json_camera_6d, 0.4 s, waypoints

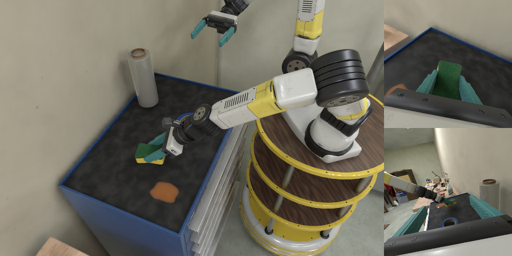R 58 -336 1064, -52 72 -46, -85 -36 38, 110. L -142 81 969, -72 39 57, 12 -74 67, 53. Camera 819, -5 -68 -73
{"right": {"position": [0.058, -0.336, 1.064], "rotation": [-0.107, -0.590, -0.801, -0.850, -0.364, 0.382], "gripper": 0.110}, "left": {"position": [-0.142, 0.081, 0.969], "rotation": [-0.683, -0.551, -0.480, 0.125, -0.736, 0.666], "gripper": 0.053}}

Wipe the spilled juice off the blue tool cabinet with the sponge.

{"right": {"position": [0.058, -0.336, 1.064], "rotation": [-0.106, -0.590, -0.801, -0.849, -0.365, 0.381], "gripper": 0.110}, "left": {"position": [-0.125, 0.131, 0.941], "rotation": [-0.679, -0.442, -0.586, -0.112, -0.727, 0.677], "gripper": 0.051}}
